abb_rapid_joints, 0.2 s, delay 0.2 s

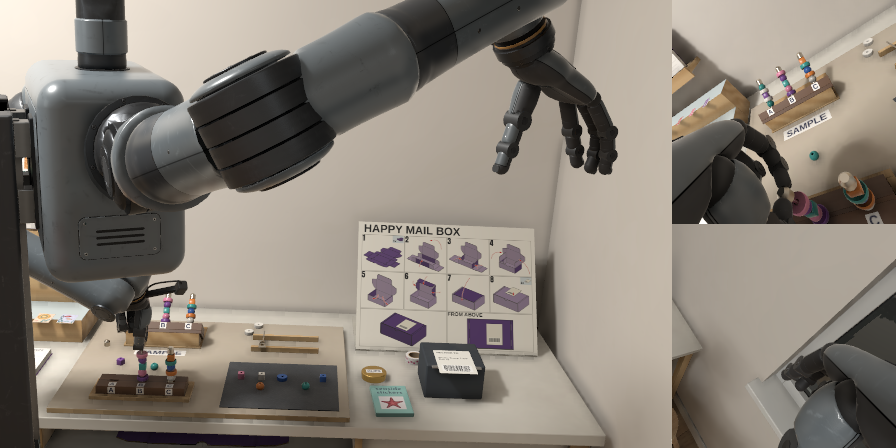R joints 7 106 18 101 -80 75 -162, 498 -346 607, 0 0 -100, 100 0 0, 96, tips 17 -13 122, 29 106 123, 6 107 125, -18 107 121. L joints -60 29 -26 128 -38 -76 120, 148 343 111, 1 0 -100, -12 -99 0, 1, tips 16 -33 107, 25 -56 109, 6 -45 63, -14 -43 56. Torso joints 832. Base. Camera -92 -1062 782, 40 87 -28, 91 -40 5
T_ROB_R: MoveAbsJ [6.7,105.8,18.1,101.4,-79.9,74.8,-161.6], vmax, fine, tool0;
T_ROB_R: g_MoveTo 96.0;
T_ROB_R: Set_thumb [16.8,-12.7,121.9];
T_ROB_R: Set_index [29.1,106.0,123.5];
T_ROB_R: Set_middle [5.6,107.0,124.6];
T_ROB_R: Set_ring [-18.0,106.8,121.1];
T_ROB_L: MoveAbsJ [-60.2,29.2,-26.0,127.9,-37.5,-76.0,119.9], vmax, fine, tool0;
T_ROB_L: g_MoveTo 1.1;
T_ROB_L: Set_thumb [16.5,-32.7,107.2];
T_ROB_L: Set_index [24.7,-55.9,109.0];
T_ROB_L: Set_middle [5.6,-44.7,63.5];
T_ROB_L: Set_ring [-13.5,-42.6,56.0];
Set_torso [832.0];
Set_base [0.0,0.0,0.0];

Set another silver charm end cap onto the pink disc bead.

T_ROB_R: MoveAbsJ [6.7,105.9,18.1,101.4,-79.9,74.7,-161.6], vmax, fine, tool0;
T_ROB_L: MoveAbsJ [-59.3,28.7,-26.1,125.8,-37.6,-75.0,120.6], vmax, fine, tool0;
T_ROB_L: g_MoveTo 0.0;
T_ROB_L: Set_thumb [17.8,-38.6,104.9];
T_ROB_L: Set_index [24.8,-50.4,106.1];
T_ROB_L: Set_middle [5.6,-44.9,64.1];
T_ROB_L: Set_ring [-13.4,-42.6,55.9];
Set_base [0.1,0.0,0.0];
